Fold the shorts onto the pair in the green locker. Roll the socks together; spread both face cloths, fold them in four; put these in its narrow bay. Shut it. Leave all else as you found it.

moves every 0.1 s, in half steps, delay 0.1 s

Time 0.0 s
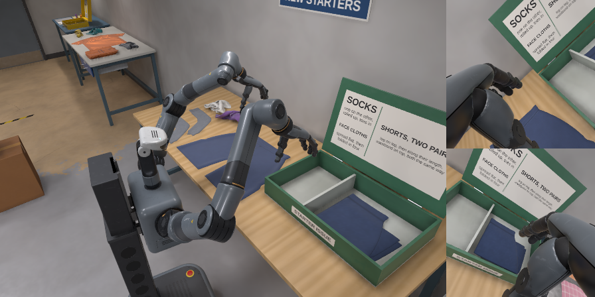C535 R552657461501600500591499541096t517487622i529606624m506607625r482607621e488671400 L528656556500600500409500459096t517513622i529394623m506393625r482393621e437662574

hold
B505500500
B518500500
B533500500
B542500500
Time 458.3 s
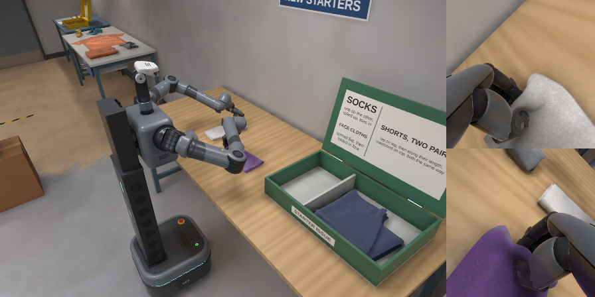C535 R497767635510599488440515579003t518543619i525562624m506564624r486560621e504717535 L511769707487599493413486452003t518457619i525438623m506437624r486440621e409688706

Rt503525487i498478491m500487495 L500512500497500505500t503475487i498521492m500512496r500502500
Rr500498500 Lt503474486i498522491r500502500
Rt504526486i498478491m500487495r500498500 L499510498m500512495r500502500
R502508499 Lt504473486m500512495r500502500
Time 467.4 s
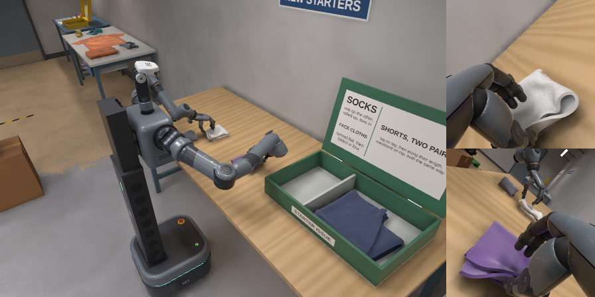C535 R530758591482595524442470576046t517515624i526578625m506578624r485578621e492713504 L463760681517598507408518464047t516485623i526422625m506422625r485422621e367667707

R509496489489500491500t500498500i500502500m500502500r500502500 L503498500495512512500t500502500i500498500m500498500r500498500e486502499
R508492488488502492500t500494500i501506500m500506500r499506500 L504496502496516514500t500506500i501494500m500494500r499494500
R505488490488504492500t500490500i501510500m500510500r499510500 L503492503496518514500t500510500i501490500m500490500r499490500e487500498
R503480495487504490500t500490500m500510500 L505480503498520513500t500515500i501485500m500485500r499485500e486496496
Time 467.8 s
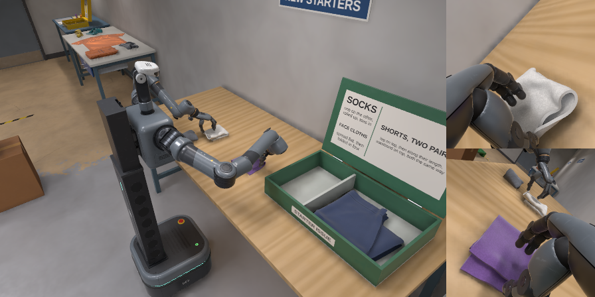C535 R532757589488598516442480579060t517509624i527585625m506585625r484586622e492710503 L463759681508600502404508475061t516491624i527415625m506414625r484414621e365667707

R500470500485504489500 L505470503498522513500t500501500i500500499m500500499r500500499e486490493
R495462507485506489500 L511458504498524510500t500501500i500500499m500499500r500500499e492484491
R492456512485508489500 L515452506500524506500i500501500m500501500r500501500e491484492
R490456513487510490500 L517450504500522503500e492492494
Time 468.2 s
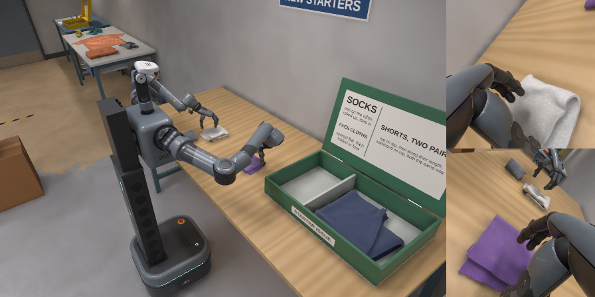C535 R532749589497600505444494583072t517502624i528591625m506591624r483591621e493704501 L465751682501600500400501491071t516497624i528410624m506409625r483409621e363664705

R490458516489510493500 L514454504501518502500r500499500e493494495
R493474511492506496500 L508472504500510500500
hold
hold
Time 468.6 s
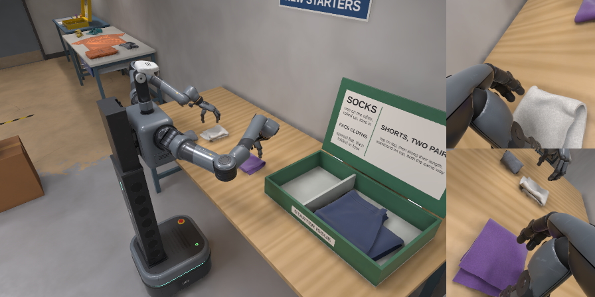C535 R530744591500600499448501586073t517502624i528591625m506591624r483591621e493700502 L467745682501600500400501500073t516498624i528409625m506409625r483409621e361663705

hold
R492500509t500501500i500499500m500499500 L494498500501506502500t501501500i500499500m500499500r500499500
R484502521t500504500i500497500m500498500r500498500 L487494500501512502500t501502500i500498500m500498500r500498500
R476504533499500498500t500501500r500499500 L480490501500518500500m500498500e472512495
